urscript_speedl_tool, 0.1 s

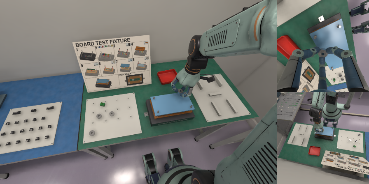R 213 493 339, 0 100 0, -70 0 -71, 21, tips 0 -18 146, 14 11 145, -18 8 146. Base. Head -10 56. Camera 643, 0 83 56, 100 0 0

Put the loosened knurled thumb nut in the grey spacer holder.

speedl(in_tool([-0.070, 0.258, 0.004, 0.02, -0.01, 1.20]), a=5)
rq_move(245)
set_thumb([0.000, 0.020, -0.010])
set_index([-0.016, -0.015, -0.020])
set_middle([0.024, -0.013, -0.020])
set_base([0.000, 0.000, 0.00])
set_head([0.00, 0.00])
